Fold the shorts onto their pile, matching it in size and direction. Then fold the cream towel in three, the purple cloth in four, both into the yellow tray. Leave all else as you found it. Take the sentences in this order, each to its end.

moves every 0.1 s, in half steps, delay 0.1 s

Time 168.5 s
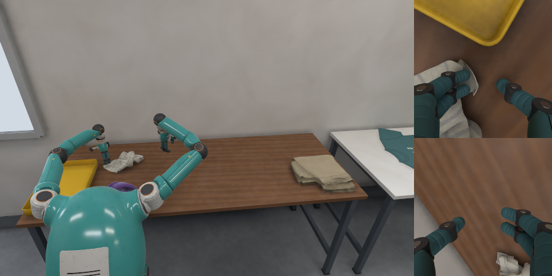C531 R439724596513594531462534414050t500466645i512533647m488533647e487691532 L330763610502600496449504586036t500527646i512474646m488475646e297707544

hold
hold
L500502500t500495500i500504500m500505500
L501502499
L503502494t500495500i500504500
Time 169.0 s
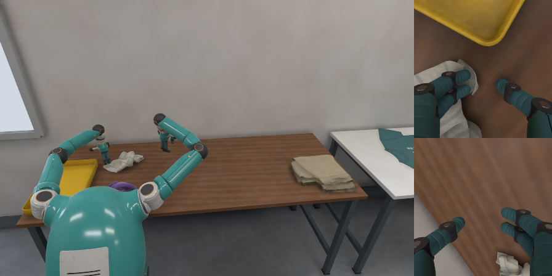C531 R439724596513594531462534414050t500466645i512533647m488533647e487691532 L330764610502600497449504586032t500525646i512476646m488476646e297707544

L503502494t500495500i500504500m500505500
L504502496499500499500t500495500i500504500m500505500
L504502496t500495500i500504500
L504502496497500497500t500495500i500504500m500505500
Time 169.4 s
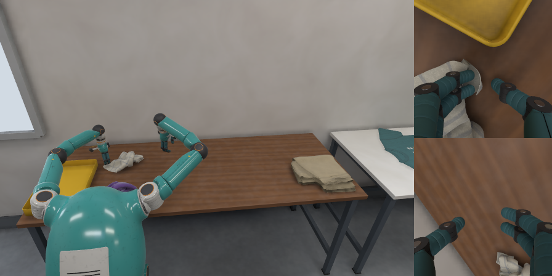C531 R439724596513594531462534414050t500466645i512533647m488533647e487691532 L330764609502600496449504586021t500519645i512481646m488482646e296707544

L503502494t500495500i500504500m500504500
L504502496496500499500t500495500i500504500m500505500
L504502496496500499500t500495500i500504500m500505500
L504502496496500499500t500495500i500504500m500505500
